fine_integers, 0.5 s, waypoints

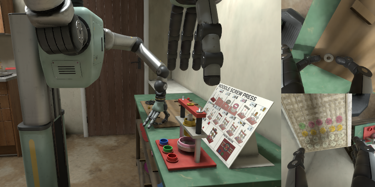R 375 -546 440, 0 0 -100, 0 100 0, 126, tips 0 -75 145, 23 74 147, 0 74 147, -23 74 147. L 418 330 9, -1 0 -100, 82 57 -1, 35, tips 0 27 128, 23 -101 131, 0 -25 130, -23 -102 129. Base. Camera 291 -858 469, 1 97 -22, 100 -1 -1
37514,-54586,43997,1,-31394,-18,12610,0,-7531,14509,2303,7365,14673,0,7365,14673,-2303,7365,14673,41827,32950,890,-14509,-27777,58,3469,0,2708,12843,2303,-10114,13054,0,-2531,13010,-2303,-10246,12933,0,0,0

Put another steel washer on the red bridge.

37568,-54565,43985,1,-31388,-8,12610,0,-7528,14510,2303,7360,14675,0,7360,14675,-2303,7360,14675,41802,32972,733,-14500,-27775,77,2354,0,2206,12941,2303,-10214,12953,0,-1865,13030,-2303,-10214,12970,2,-3,-2
